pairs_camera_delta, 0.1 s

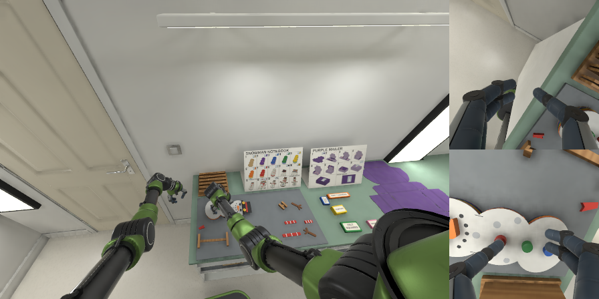R -21 373 975, -12 76 64, -90 19 -39, 63, tips 0 -40 139, 12 40 141, -12 40 141. L -293 312 990, 0 73 68, 88 -32 35, 28, tips 0 23 145, 12 -22 147, -12 -22 146. Base. Camera 1850, 0 -73 -68

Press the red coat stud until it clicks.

R: position x=+0 y=+9 z=+5 rotation rx=-0.4 ry=-0.3 rz=+0.3 grip=+1 thumb thumb_x=+0 thumb_y=-2 thumb_z=+1 index index_x=+0 index_y=+0 index_z=+0 middle middle_x=+0 middle_y=+0 middle_z=+0 | L: position x=+0 y=+0 z=+1 rotation rx=-0.1 ry=+0.0 rz=+0.0 grip=+1 thumb thumb_x=+0 thumb_y=+0 thumb_z=+0 index index_x=+0 index_y=+0 index_z=+0 middle middle_x=+0 middle_y=-1 middle_z=+1 | base forward=+0 left=+0 turn_left=+0.0
